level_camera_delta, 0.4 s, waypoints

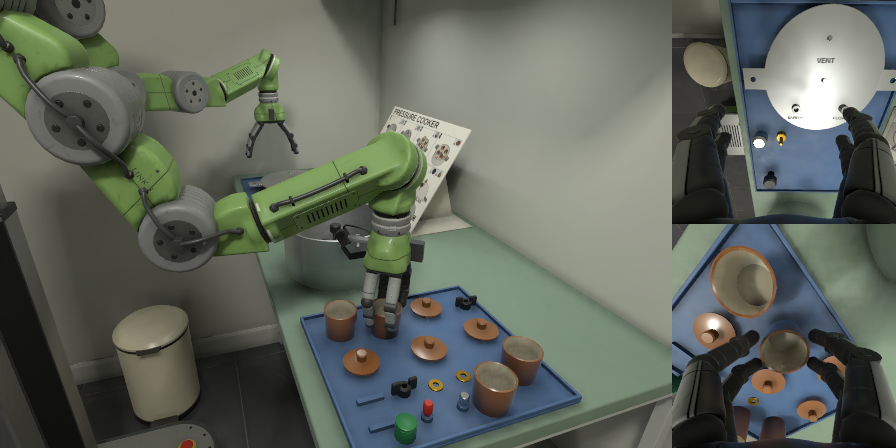R 83 415 575, 0 100 0, 36 0 93, 54, tips 18 -35 147, 18 35 147, -18 35 147, -18 -35 147. L -205 319 1290, 0 100 0, 96 0 30, 126, tips 18 74 146, 18 -74 147, -18 -73 147, -18 74 147. Base. Camera 465, 0 41 91, 100 1 0

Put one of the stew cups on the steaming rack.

R500501500500500500484t500509500i500492500m500492500r500508500 L500500500t500500500i500499500m500500500r500500500 B500500500
